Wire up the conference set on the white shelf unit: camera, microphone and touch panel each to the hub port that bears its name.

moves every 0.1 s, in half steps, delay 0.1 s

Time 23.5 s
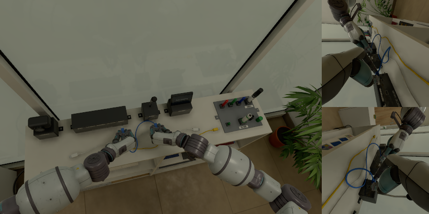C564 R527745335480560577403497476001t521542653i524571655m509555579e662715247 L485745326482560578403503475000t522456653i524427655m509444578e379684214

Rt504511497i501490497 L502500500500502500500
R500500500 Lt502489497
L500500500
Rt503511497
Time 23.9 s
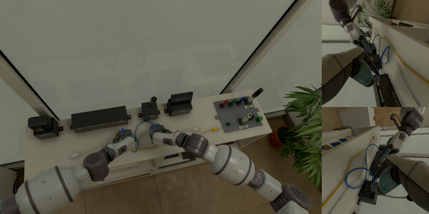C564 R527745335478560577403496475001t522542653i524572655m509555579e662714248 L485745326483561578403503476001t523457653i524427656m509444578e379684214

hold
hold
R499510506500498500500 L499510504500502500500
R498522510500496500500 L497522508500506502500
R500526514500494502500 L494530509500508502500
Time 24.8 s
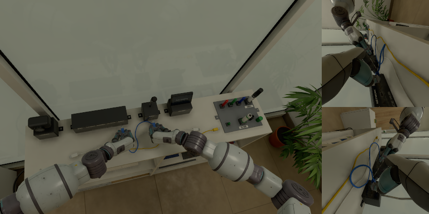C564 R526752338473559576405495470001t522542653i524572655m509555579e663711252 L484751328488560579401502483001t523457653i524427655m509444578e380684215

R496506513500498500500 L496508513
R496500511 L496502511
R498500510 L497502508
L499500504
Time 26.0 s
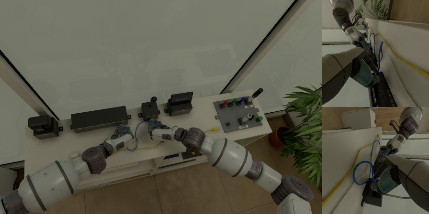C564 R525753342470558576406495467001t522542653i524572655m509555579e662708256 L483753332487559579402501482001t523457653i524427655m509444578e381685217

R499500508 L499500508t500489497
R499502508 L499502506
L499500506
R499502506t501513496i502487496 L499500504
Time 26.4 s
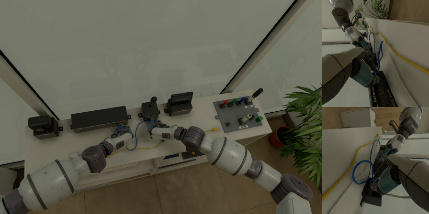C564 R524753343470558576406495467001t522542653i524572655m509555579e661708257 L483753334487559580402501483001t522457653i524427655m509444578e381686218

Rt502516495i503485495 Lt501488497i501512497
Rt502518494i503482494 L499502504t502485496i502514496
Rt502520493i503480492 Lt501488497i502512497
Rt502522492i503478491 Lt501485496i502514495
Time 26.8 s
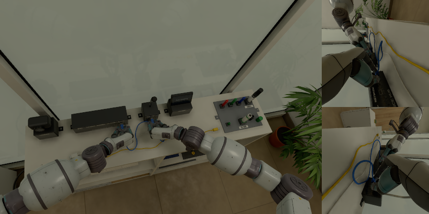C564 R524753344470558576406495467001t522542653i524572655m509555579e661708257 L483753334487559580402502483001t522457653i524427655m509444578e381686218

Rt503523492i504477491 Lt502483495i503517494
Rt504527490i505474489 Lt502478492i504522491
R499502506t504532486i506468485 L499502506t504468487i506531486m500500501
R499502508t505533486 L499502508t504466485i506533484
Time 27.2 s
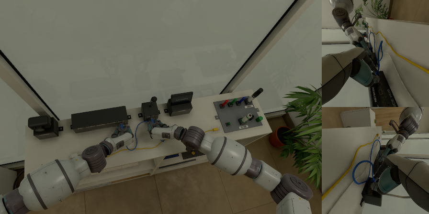C564 R524753344470558576406495467000t522543653i524571655m509555579e661708257 L483753334487559580402501482000t522457653i524428655m509444578e381686218

R498502510i507467485 L496502509t504466485
R498504512i506467484 L496504511
R497504516 L496504513m500500499
R497504518 L495504517
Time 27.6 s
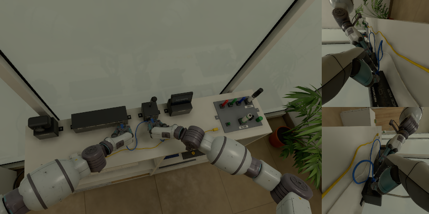C564 R524753344470558576406495467000t522543653i524571655m509555579e661708258 L483753334487559580402502483000t522456653i525428655m509444579e381686218

R499504518 L494504521
R498504522 L494506521
R496504524 L492506523
R495506528 L492506525
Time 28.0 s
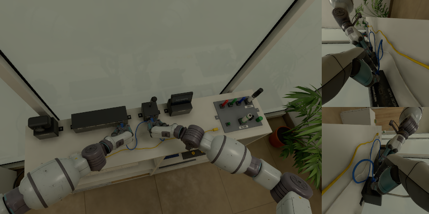C564 R524753345470558576406494467000t522543652i524571655m509555579e660707259 L483753335487559580402502482000t523456653i525428655m509444578e382686219

R497506530t503532487i507466484 L491506529
R497506530 L491506527
R497506526 L492506525
hold
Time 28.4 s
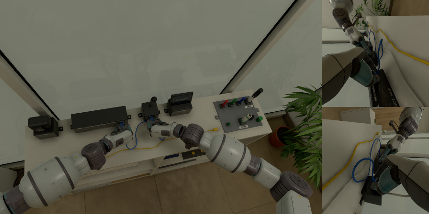C564 R523753346470558576406495467000t523543652i524571655m509555579e660706260 L482753337487559579402502483000t523455653i525427655m509444578e382686220

hold
R499504516 L496504513
R499502504500500500500 L497502504
R500500500 L500502500
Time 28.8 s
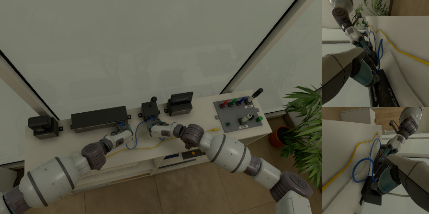C564 R523753346470558576406495467000t522543653i524571655m509555579e660706260 L482753336487559579402502483000t523456653i525427655m509444578e382686220

R501500496 L500500498
R501500496 L500500498
L500500498
hold
hold
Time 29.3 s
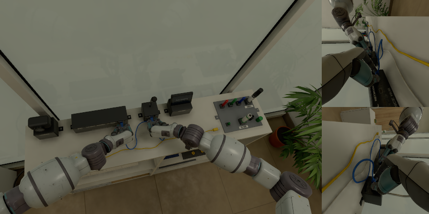C564 R523753346470558576406494467000t522543653i524571655m509555579e660707259 L482753336487559580402502482000t522456653i525427655m509444578e381686219

hold
R500500498t503525491i505474489 L500500500t502475490i504526489
R500500500t501509497i501491497 L500500502t501491497i501509497
Rt500499500i500501500 Lt501500500i501500500
R500498498 L500498500t501500500i501499500
R502488490500504500500 L503488492500496500500t500501500
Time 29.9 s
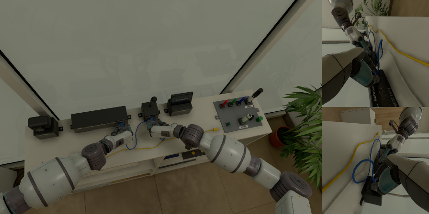C564 R523753346470558576406494467002t521542653i524573655m509555579e660707259 L482753336487559580402502482001t522457653i524426655m509444578e382686219

R502478480500510500500t501500500i500500499 L505478483500490500500i500500499
R506466468500516500500t501498500i500502500 L507466471502484502500t500502500i499498500
R510460465502520498500t500494500i499508500m500499503 L506460465502480502500t500506500i499494500m500501504e501510482
R521466471502528498500t500492500i499509500m500500505 L496466465502474502500t500508500i499492500m500501507e503516480
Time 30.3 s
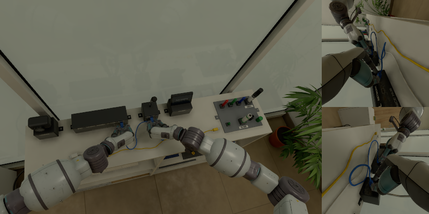C564 R524749342475558577404494473004t522541653i524574655m509555579e660713253 L483750333481559579403501476003t522458653i524425655m509444578e381687217

R532476481502534498500t500495500m500497507 L483478471502468502500t499506500m500501505e508524477
R542488491502538498500m500499508 L472490473502464502500i499498500m500500508
R547490496504538499500m500501505 L468490476504462503500m500500507
R549496497502540498500m500501505 L466496476504460503500m500500506
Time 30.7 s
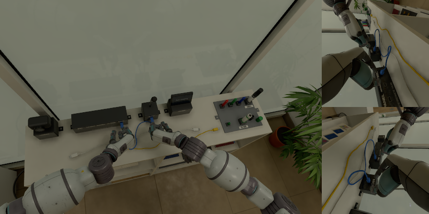C564 R531744338494558581400496495013t522534653i523582655m509553586e655726238 L479744326464558573410500456013t521466653i523417655m509446585e383691212

R549496497503542496500 L463496477504460503500
R549494497505542497500m499500503 L463496477502460502500m500500502
R549496499505540497500m499500502 L461498479501460504500
R547498500502540498500 L461500479501460504500
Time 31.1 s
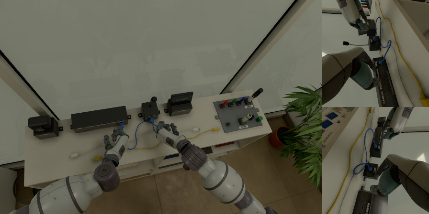C564 R543743337517557581403497523014t522534653i523583655m509554591e647737224 L471743320445556561426500433014t521466653i523418655m509446592e386699208

R546500502502542498500m500500501 L463502481501460504500e531546495
R548504502503542496500 L460504483502458502500e533544500
R548504506503540496500 L460506485502460502500
R547508508503540496500 L460508487501460504500
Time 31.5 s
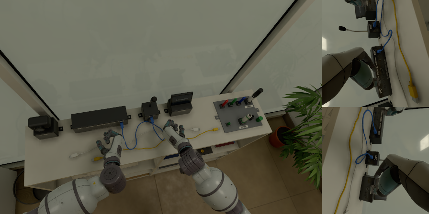C564 R555743337540555573413497550014t522534653i523583655m508554593e637744215 L462743315429555544448500415014t521466653i523418655m509446592e392707206

R547512510503540496500 L457512488501460504500
R549514513503540496500 L457514490501460504500
R548514517503540496500 L455516492501460504500
R548516517503540496500 L454518494501460504500
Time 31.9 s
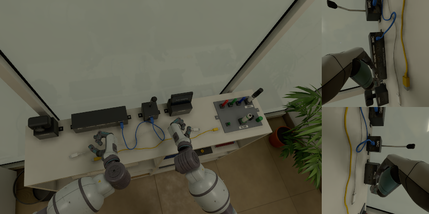C564 R566745338560554559431497572014t522534653i523583655m508554593e625749210 L452744312418553523474501403014t521466653i523418655m509446592e399715206

R546516516503540496500 L454518494501460504500
R546516516503538496500e468504521 L458516495502462502500e528526511
R544516516503536496500e492496535 L460516495502466502500
R538512515502530498500e496494536 L464512498502470502500
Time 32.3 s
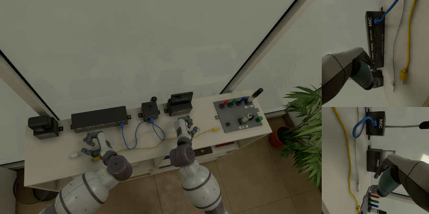C564 R577748340575552541454497589014t522534653i523583655m508554593e615752211 L443748309414551499502502400014t521466653i523418655m509446592e405722207

R530510513500524498500e500494533 L472512497500476502500e531528497
R523506510500518498500e507492532 L478508498500482502500e534532490
R517506505500514500500e510492526 L484506497500486502500e531528487
R510504502500508500500e506494513 L490502498e522520488
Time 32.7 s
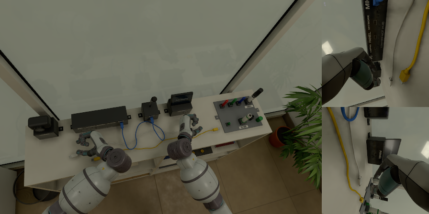C564 R585750342582550527471496596014t522534653i523583655m508554593e616750218 L436750307415551484520503402014t521466653i523418655m509446592e411727207

Le517514487
hold
hold
hold
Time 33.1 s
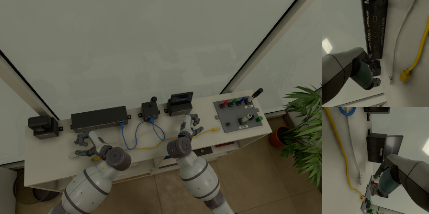C564 R586750343583550524475496597014t522534653i523583655m508554593e616749219 L435750307416550481523503403014t521466653i523418655m509446592e415730205

R496504499500504500500 L497508495500496500500e512510492
R492510497500510500500 L492514488502490500500e525520482
R489516494500514500500e476502510 L489520484502488500500e537530474
R489518494500516500500e482498519 L487518483500488500500e546534470
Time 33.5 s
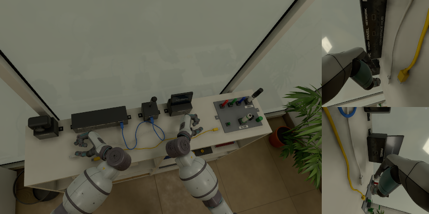C564 R585752342584550521478496597014t522534653i523583655m508554593e614750220 L434752305416550479526503404014t521466653i523418655m509446592e417732203

R489520492500518500500e486498522 L487524483500486502500e551536466
R489518494500516500500e484496522 L488522486502488502500e552532471
R491522496500512500500e483498513 L492526488500492502500e543526473
R492526497500510500500 L495526493500496500500e534520478
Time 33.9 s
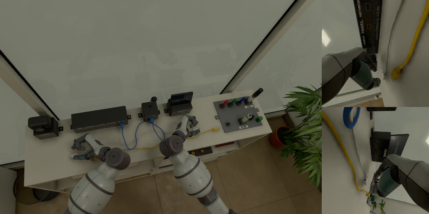C564 R583755340586550511490496599014t522534653i523583655m508554593e611749224 L432756302418550471535504407014t521466653i523418655m509446592e427739196

R496528497 L498524498e527516483
R498524498 L498520500e525512484
R500518500 L500514500e525512486
R500514500 L502510500e524510488
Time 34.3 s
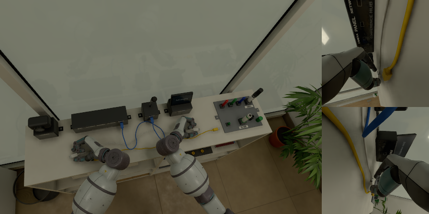C564 R582761339586550507494496600014t522534653i523583655m508554593e608750224 L431761301419550469537503407014t521466653i523418655m509446592e434743192

Le516508493
hold
R502504500 Lt502501501
Rt503499501i500499500
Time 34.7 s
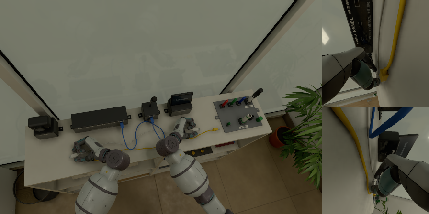C564 R582762339586550507494496600014t520534653i523583655m508554593e608750223 L431762301419550470537504407013t520465653i523418655m509446592e437745191

Lt503501501
hold
Rt503501501i500498500 Lt503499500i501503499
R502502500t502504500i501494500 Lt502495500i501506500
R502500500t502505500
Rt502506500i501493500 Lt502495500
Rt502505500i501493500 L498502500500500500500t501495500i501507500
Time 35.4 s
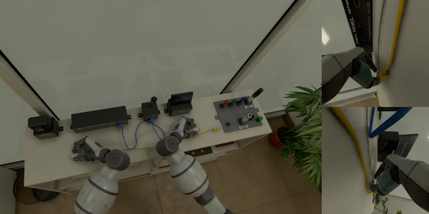C564 R582762339586550507494496600009t520537653i523580655m508554593e608750223 L431762301419550470537504407008t520462653i523421656m509446592e437745191

Rt501505500i501493500 Lt501495500i501508500
Rt501505500i501491499 L500502500t501495500i501508499
Rt501503500 Lt501499500i501505499
R500500500498500500500t501508497i502488496m500500499 L500500500t501491497i502513496m500500499
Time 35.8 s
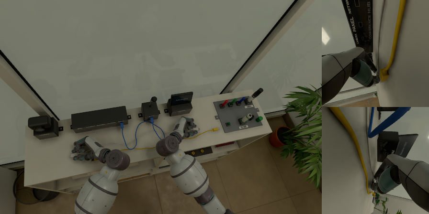C564 R582762340586550508494496600003t521541654i523576656m508554593e608750223 L431762301419550470537504407003t521459654i523424656m509446592e437745191

R500494498498496500500t502517494i503480493m500500496 L500494498500504500500t503482494i504521493m500501496
R501484496500492500500t503524491i505474490 L503484496500508500500t503476491i505527489
R501470492500486500500t503522493i504479492m500500496 L503472494500514500500t502483494i503519493m500500496
R497460491500480500500t502514496i502486495m500500496 L501464494500518500500t502490497i501512496m500500496
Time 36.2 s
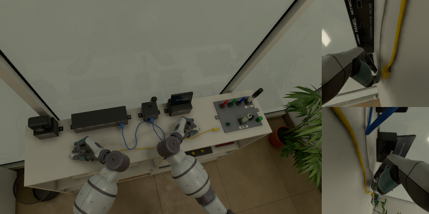C564 R582760339586550511490496599001t520542653i525573656m508554589e610750223 L431760301418550473533504406000t520457653i525427655m509447589e436744190

R484460487500474500500t503510497i500488496m500500496 L497462493500522500500m500500496
R468462484500470500500m500500496 L493464493500526500500m500500496
R440468481500466500500i501488496m500500496 L487468494500530500500m500500496
R416474479500464500500t503513496i502487496m500500496e513496498 L480474497500534500500t503487496i502513496m500500496
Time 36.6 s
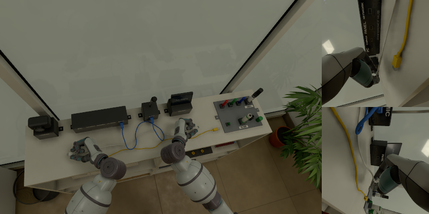C564 R577751337582550528470496595002t520541653i524573655m508554584e617749220 L431752300414550488516504401002t520459653i524427655m509446584e427739184

R405478477500464500500t503512497i502489497m500500496e506496501 L476480498500534500500m500500497
R405478477500462500500t503514496i502486496m500501497e503498505 L474480497500534500500t502485495i502515495m500499497
R407482477498462500500t503516495i502484494e501498504 L474482497500536500500t503483495i503517494
R407482477500462502500t503518494i503481493e502498511 L476482498498536498500t503481494i503520493m500498499
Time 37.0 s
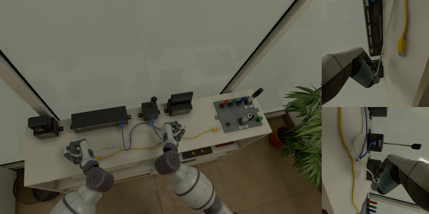C564 R557746334572550549446496584002t521542653i524573656m508555580e619749220 L425747300414549509491504400002t521458653i524427655m509445580e411726175

R406476479500462502500t504521493i504479492e501494516 L476478500500536498500t503483495i503517494m500499499
R407484477498462500500t504523492i504478491e499496518 L474482499500536500500t503481494i503519493
R404480479500462500500t504524492i504476491e498494522 L472480499500536500500t504478493i504522492
R402486479500462502500e495492526 L472486499500536498500t504476492i504524491
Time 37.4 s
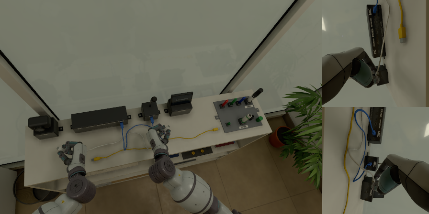C564 R536742330556550566425497566002t521542653i525573655m508555579e618748223 L420743301419550531466504406002t521458653i524427655m509444578e393705167

R402488483500462502500m500501499 L471488501500536498500t503479493i503521492
R400494482500462502500 L471492501500536500500t503483494i503518493e456392474
R398498482500462502500 L471496501500536500500t503485496i503516495
R395500484500462500500 L469498501500536500500t503487497i502514496
